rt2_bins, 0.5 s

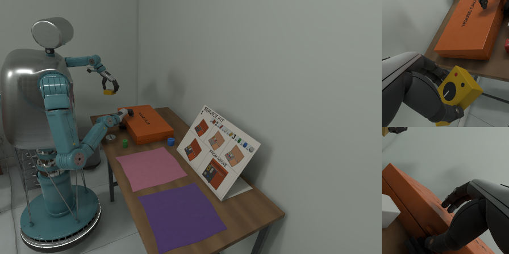R 441 -20 58, 54 38 -75, 61 43 67, 62, tips 16 7 124, 21 84 125, 4 84 125. L 416 310 137, 0 0 -100, -82 57 0, 50, tips 16 -13 125, 21 -78 125, 4 -78 125. Base. Camera 68 -1273 730, 50 73 -47, 85 -51 12

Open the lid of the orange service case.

0 134 129 147 128 127 127 120 127 131 128 128 128 128 128 128 128 128 128 128 128 128 128 161 128 128 128 128 128 128 128 128 128 128 128 128
